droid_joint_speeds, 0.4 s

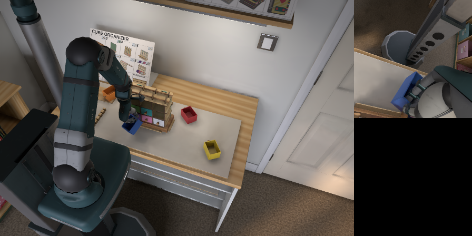R joints -100 37 112 33 -146, 15 456 145, 25 52 -82, -33 -75 -57, 0, tips 15 40 124, 21 53 125, 4 54 124. Torso joints 758. Base. Camera 448 -251 1108, -19 62 -76, 94 33 3

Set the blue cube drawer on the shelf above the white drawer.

[0.05, -0.22, 0.34, -0.42, 1.27, 1.00, 0.000, 0.000, 0.000, 0.000, 0.000, 0.000, 0.000, 0.000, 0.000, 0.000, 0.000, 0.000, 0.000]
